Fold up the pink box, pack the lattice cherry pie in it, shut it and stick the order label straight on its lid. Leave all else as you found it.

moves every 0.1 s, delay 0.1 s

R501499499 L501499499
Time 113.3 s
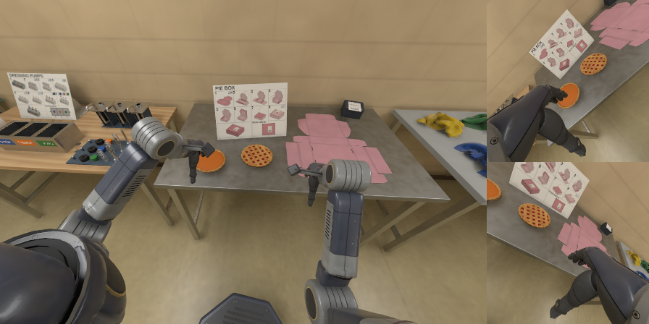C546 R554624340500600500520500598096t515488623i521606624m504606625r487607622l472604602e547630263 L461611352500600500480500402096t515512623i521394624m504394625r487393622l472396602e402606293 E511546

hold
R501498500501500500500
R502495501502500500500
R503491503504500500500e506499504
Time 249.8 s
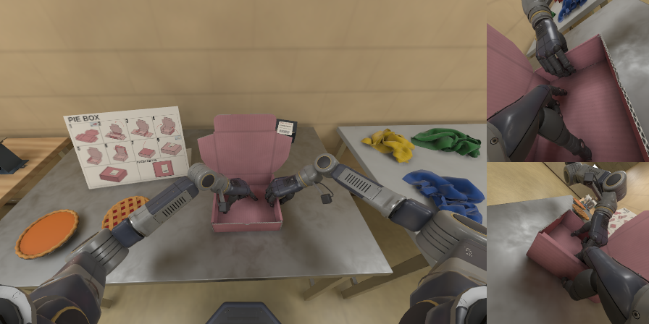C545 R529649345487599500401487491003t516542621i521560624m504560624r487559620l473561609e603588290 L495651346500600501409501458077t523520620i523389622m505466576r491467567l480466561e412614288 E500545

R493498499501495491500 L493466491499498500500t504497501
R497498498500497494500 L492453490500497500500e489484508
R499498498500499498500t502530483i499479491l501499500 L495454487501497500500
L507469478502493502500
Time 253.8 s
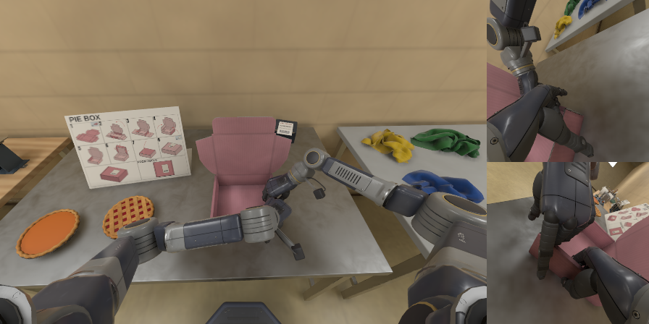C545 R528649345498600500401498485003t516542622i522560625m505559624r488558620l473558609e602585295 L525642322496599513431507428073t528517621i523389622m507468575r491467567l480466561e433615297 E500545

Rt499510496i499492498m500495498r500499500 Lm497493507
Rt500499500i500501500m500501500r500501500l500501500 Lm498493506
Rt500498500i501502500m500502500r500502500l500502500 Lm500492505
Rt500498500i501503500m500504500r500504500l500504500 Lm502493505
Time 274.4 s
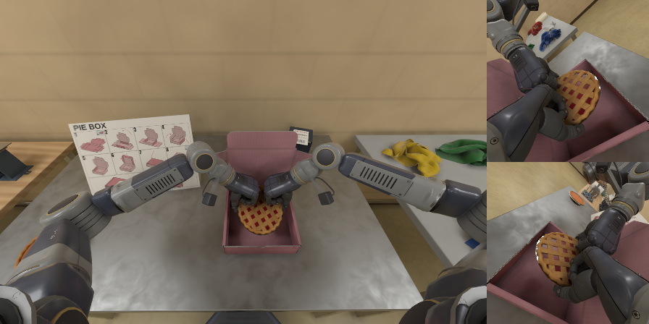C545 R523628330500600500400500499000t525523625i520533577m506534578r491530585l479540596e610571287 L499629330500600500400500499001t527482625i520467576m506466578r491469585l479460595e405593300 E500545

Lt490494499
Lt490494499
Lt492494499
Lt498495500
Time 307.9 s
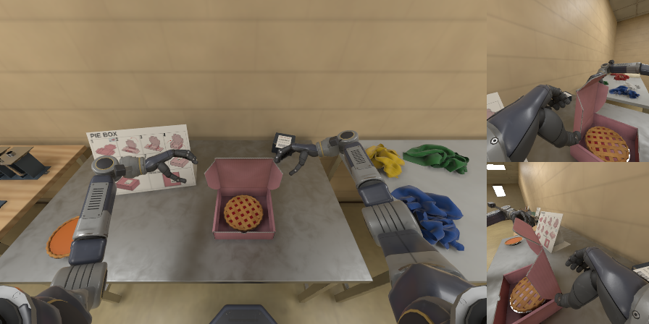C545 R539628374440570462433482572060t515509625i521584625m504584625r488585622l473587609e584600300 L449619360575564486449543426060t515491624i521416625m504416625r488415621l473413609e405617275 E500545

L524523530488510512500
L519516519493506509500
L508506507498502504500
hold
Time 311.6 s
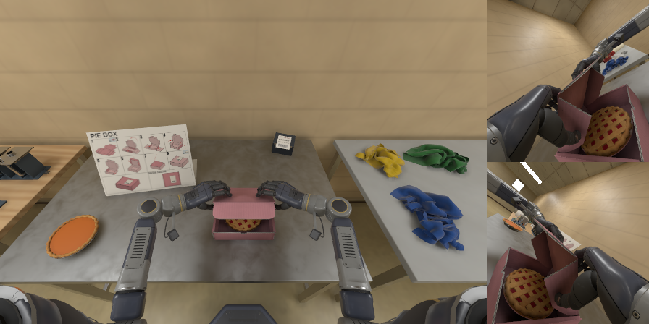C545 R519644344440572534433431528060t516509624i521585625m504584625r488585622l473587609e561636248 L477644344560572534433569472060t516490624i521414625m504416625r488415621l473413609e432636248 E500545

R501510493509500500500 L499510492509500500500t501499500i500503501
R500503497 L500503497503500500500t501499500
Rt500503500
Ri500498500 Lt501499500
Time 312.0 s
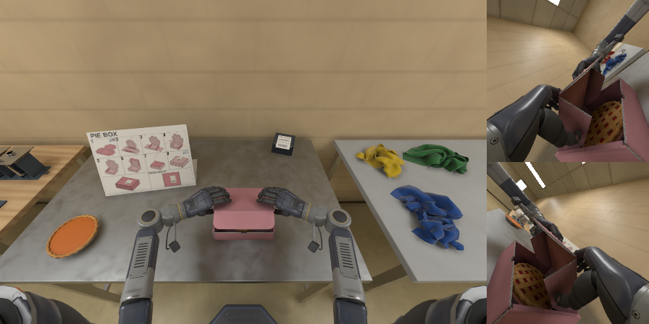C545 R519647342440568542433428521060t516509624i522585625m504584625r488585622l473587609e555637244 L477647342560568542433572480061t516491624i521415626m504416625r488415621l473413609e439637244 E500545

R500500499 L499498499
R501503501502500500500t500502501i499498500 L494484503i499503499
R502507503504500500500 L490469507t500498500
R502508505503500500500 L496463503499499500500i500500499
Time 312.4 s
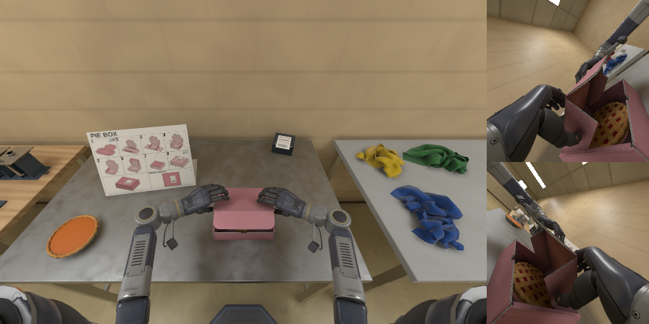C545 R520648342440567543433428519060t516510625i521585625m504584625r488585622l473587609e555637244 L475643343560568542433571480060t516491624i521418626m504416625r488415621l473413609e437637245 E500545

R501507506503500500500t500502500 L504465498497498500500t499500500i500498500
R501506506 L510476494492495501500
R501506507 L514488493488493502500
R500506504i501497500 L516494492487491502500
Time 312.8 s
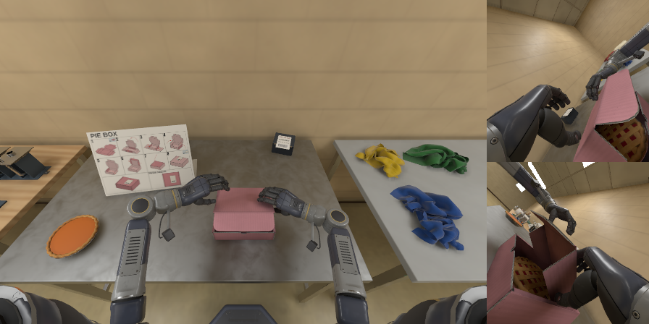C545 R520651345440566546433427517060t516510625i520585625m504584625r488585622l473587609e557637246 L477631342557573538433568470059t515490624i521416625m504416625r488415621l473413609e435636246 E500545

R499507501t499501499 L516495492486491501500
R499508499i501496500 L515495492486491501500
R498509500t500497500 L515496493486491502500
L515496493486491502500
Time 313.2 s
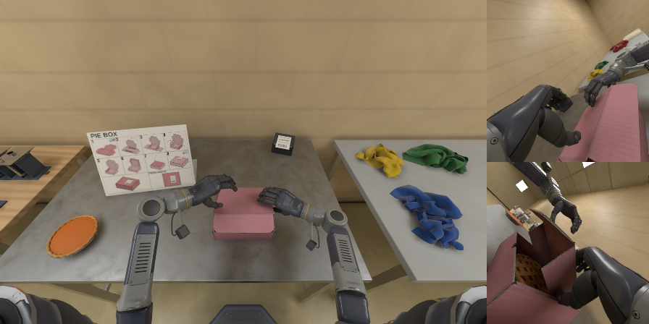C545 R521653346440565546434427517055t514515624i521586625m504584625r488585622l473587609e559636247 L484629339550581529437557447060t515490624i521416625m504416625r488415621l473413609e439637245 E500545

Rt501492501i500494500 L515497493486491502500
Rt501491501 L515497493486491502500e487498509
Rt501489500i500493500 L515496493486491502500e484498514
Rt501488500 L515498491487491501500e490498512
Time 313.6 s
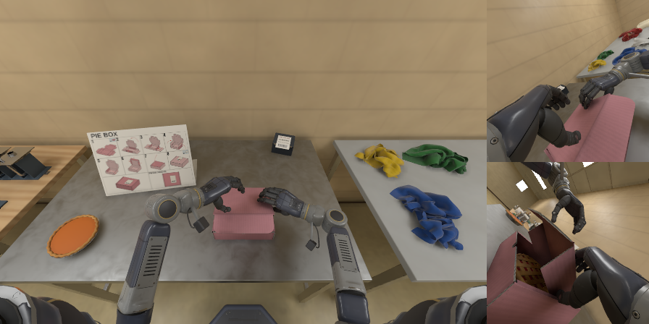C545 R521653346440565546433427517054t515516624i521586625m504584625r488585622l473587609e559636247 L491628336544588517444542428060t515490624i521416625m504416625r488415621l473413609e436636247 E500545

Rt501487500 L517501486489493501500
R498507500t501486500 L518508477493496501500
Rt501485500i500493500 L518513471
Rt501484500 L511515480
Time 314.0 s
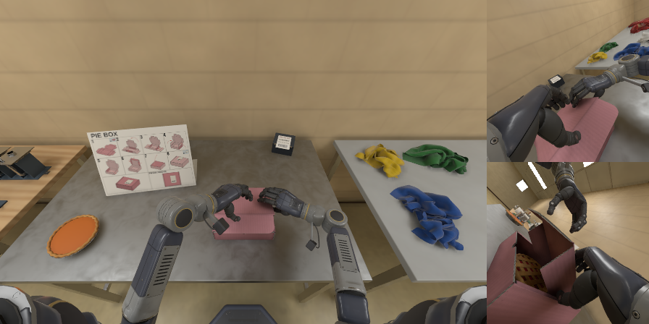C545 R521653346440566546433427517055t514515624i521585625m504584625r488585622l473587609e559636247 L498630327541591509450530419060t515490624i521416625m504416625r488415621l473413609e437637247 E500545

Rt502483500 L504516492501500500500
Rt502482500i499494500 L500516500502500500500
Rt503481500 L499516502
L499516505
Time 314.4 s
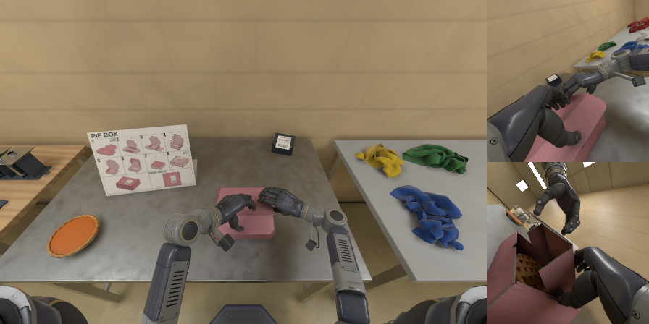C545 R521653346440566546433427516054t514514624i521582625m504584625r488585622l473587609e559636248 L500637324541590511451532419060t516491624i521416625m504416625r488415621l473413609e453635232 E500545

Rt503479499i500497500 L500515507501500500500
Rt504478499i501499500 L500513510t498500500
Rt504477498i501501500 L500512512501500500500
Rt504477498i500504500 L499511514t497498500
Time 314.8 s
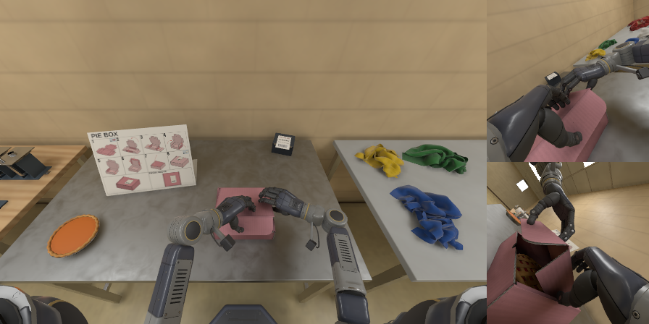C545 R521652347440566546433428516053t514514625i521580625m504584625r488585622l473587609e559636248 L500644328541590511450533420062t517493624i521416625m504416625r488415621l473413609e453635232 E500545

Rt505476498i500505500 L499509515502500500500t496497500
Rt505476498 L500510512504500500500t495496500
Rt505476497 L500511508506500500500t494495500
Rt506476497 L500512504508500499500t494494500
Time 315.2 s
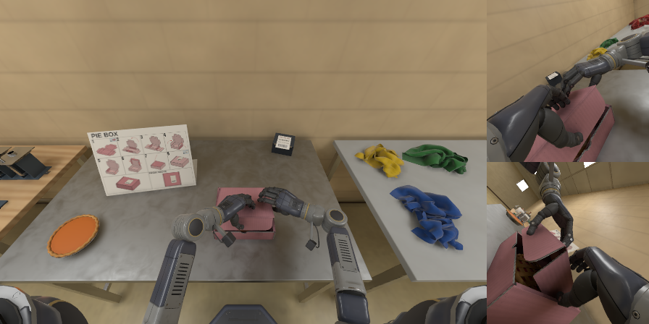C545 R521652347440566546433428516057t514513624i521584625m504584625r488585622l473587609e559636248 L500648332541590515450536421063t518494624i521416625m504416625r488415621l473413609e452636233 E500545

L500514500509500500500t493494500
Rt507478497 L500514497509500500500t493494499
L500513496509500500500t494494499e521490480
Rt507480497 L499509498
